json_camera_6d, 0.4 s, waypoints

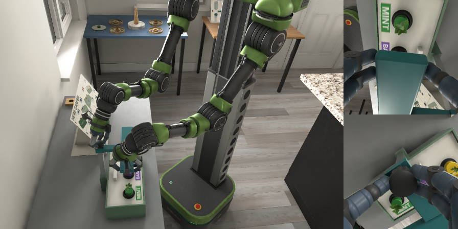R -303 119 1104, -22 70 67, 38 -57 72, 21, tips 0 -19 144, 12 19 146, -12 20 146. L -180 213 1060, -8 62 78, -99 4 -14, 50, tips 0 33 145, 12 -33 146, -12 -34 146. Base. Camera 1916, 6 -77 -64
{"right": {"position": [-0.303, 0.119, 1.104], "rotation": [-0.898, -0.417, 0.142, 0.381, -0.574, 0.725], "gripper": 0.021, "thumb": [0.000, -0.019, 0.144], "index": [0.012, 0.019, 0.146], "middle": [-0.012, 0.020, 0.146]}, "left": {"position": [-0.180, 0.213, 1.060], "rotation": [0.118, 0.787, -0.606, -0.990, 0.044, -0.136], "gripper": 0.050, "thumb": [0.000, 0.033, 0.145], "index": [0.012, -0.033, 0.146], "middle": [-0.012, -0.034, 0.146]}, "base": [0.000, 0.000, 0.000]}

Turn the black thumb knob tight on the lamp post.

{"right": {"position": [-0.303, 0.119, 1.104], "rotation": [-0.897, -0.418, 0.144, 0.384, -0.574, 0.723], "gripper": 0.006, "thumb": [0.000, -0.001, 0.136], "index": [0.012, 0.005, 0.141], "middle": [-0.012, 0.007, 0.141]}, "left": {"position": [-0.179, 0.213, 1.060], "rotation": [0.120, 0.786, -0.606, -0.989, 0.041, -0.143], "gripper": 0.035, "thumb": [0.000, 0.020, 0.142], "index": [0.012, -0.022, 0.143], "middle": [-0.012, -0.022, 0.144]}, "base": [0.000, 0.000, 0.000]}
